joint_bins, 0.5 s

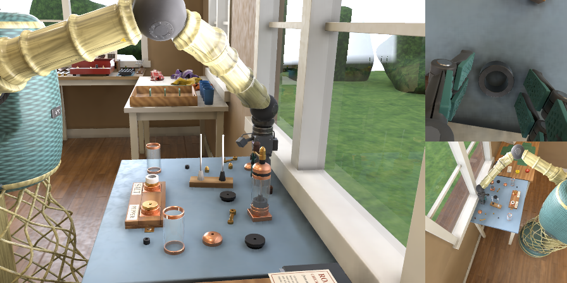R joints 112 5 42 80 -54 -54 49, 827 55 828, 0 0 -100, -7 100 0, 59. Torso joints 613. Base. Camera 711 -1111 1310, -3 95 -30, 100 4 1

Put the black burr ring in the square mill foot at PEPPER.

127 127 127 127 128 129 128 135 128 128 128 128
